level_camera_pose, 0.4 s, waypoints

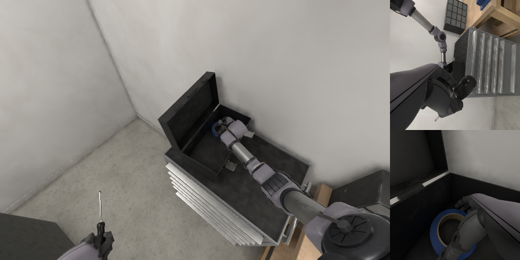R 156 807 592, -43 89 17, 44 4 90, 96, tips 16 -16 122, 27 111 120, 5 111 122, -17 116 115, -41 109 99. L -288 603 16, -13 77 62, -95 8 -30, 20, tips 15 -30 124, 22 -65 125, 5 -64 125, -12 -43 56, -28 -40 51. Base. Head -40 54. Camera 1804, 0 81 58, 100 0 0
R539702398457589517544504590096t500500500i500500500m500500500r500500500l500500500 L428651254487577562405508470020t500500500i500500500m500500500r500500500l500500500 B500500500 E500500

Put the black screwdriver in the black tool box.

R538688397457589517544504590096t499493497i501505498m500507497r500502499l499503497 L428651254487577562405508470005t501484496i500508498m500507497
